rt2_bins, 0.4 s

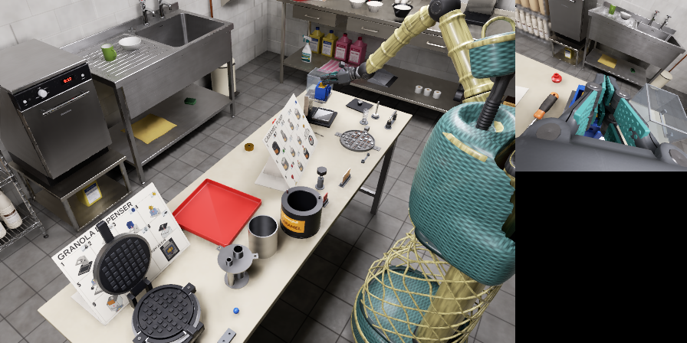R 928 -251 1064, 83 36 -42, 40 -92 0, 2. Base. Camera -279 1267 2077, 57 -49 -66, -66 -75 -1

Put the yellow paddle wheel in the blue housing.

0 128 128 121 128 128 128 255 128 128 128
